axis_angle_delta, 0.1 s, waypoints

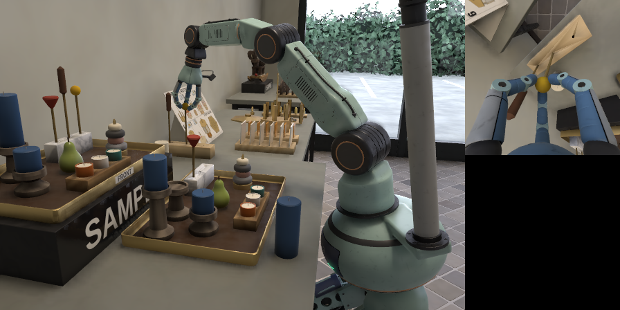R 448 -471 195, 21 -14 -97, 6 99 -13, 22, tips 0 -18 146, 17 10 146, -17 10 146. Base. Camera 391 941 428, -8 -95 -29, -100 8 1

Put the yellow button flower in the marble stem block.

position: 0.0 0.0 3.0; rotation: -0.98 -0.18 0.10 0.4; gripper: 0.8; thumb: 0.0 0.8 -0.4; index: -1.0 -0.6 -0.5; middle: 0.9 -0.5 -0.5
base: -0.1 0.0 0.0
